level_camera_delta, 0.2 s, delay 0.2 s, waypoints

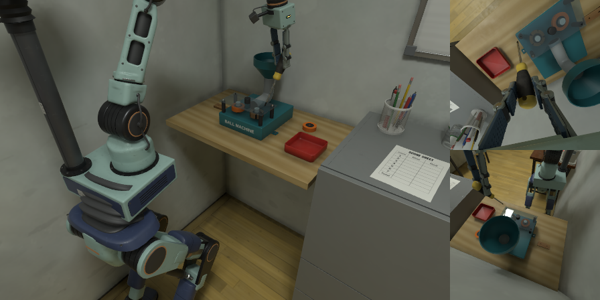R 190 321 1008, 18 98 10, -51 1 86, 32. Base. Camera 1425, -1 57 82, 100 2 0

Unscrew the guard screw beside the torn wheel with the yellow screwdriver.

R490485510504591469468 B500500500
